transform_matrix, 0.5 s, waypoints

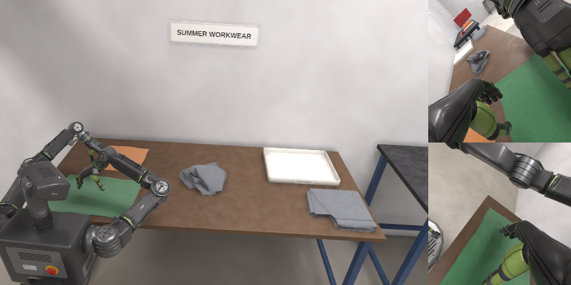R 400 10 133, 0 0 -100, 2 100 0, 96, tips 15 -12 123, 21 106 124, 4 106 125, -13 107 122, -28 104 102. L 577 32 153, -1 0 -100, 2 100 0, 51, tips 15 -14 124, 21 -80 125, 4 -80 125, -12 -81 122, -28 -83 109. Base. Camera -751 -650 1154, 85 5 -52, 9 -100 5
right matrix: -1.000 0.017 0.001 0.400 0.017 1.000 0.002 0.010 -0.001 0.002 -1.000 0.133; gripper: 0.096; thumb: 0.015 -0.012 0.123; index: 0.021 0.106 0.124; middle: 0.004 0.106 0.125; ring: -0.013 0.107 0.122; little: -0.028 0.104 0.102
left matrix: -1.000 0.021 -0.009 0.577 0.021 1.000 -0.004 0.032 0.009 -0.004 -1.000 0.153; gripper: 0.051; thumb: 0.015 -0.014 0.124; index: 0.021 -0.080 0.125; middle: 0.004 -0.080 0.125; ring: -0.012 -0.081 0.122; little: -0.028 -0.083 0.109
base: 0.000 0.000 0.000

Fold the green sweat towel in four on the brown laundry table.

right matrix: -1.000 0.017 0.001 0.399 0.017 1.000 0.002 0.013 -0.001 0.002 -1.000 0.122; gripper: 0.090; thumb: 0.015 -0.005 0.125; index: 0.021 0.102 0.126; middle: 0.004 0.104 0.126; ring: -0.013 0.102 0.122; little: -0.028 0.101 0.104
left matrix: -1.000 0.021 -0.009 0.578 0.021 1.000 -0.003 0.033 0.009 -0.003 -1.000 0.140; gripper: 0.052; thumb: 0.015 -0.013 0.124; index: 0.021 -0.081 0.125; ring: -0.012 -0.080 0.122
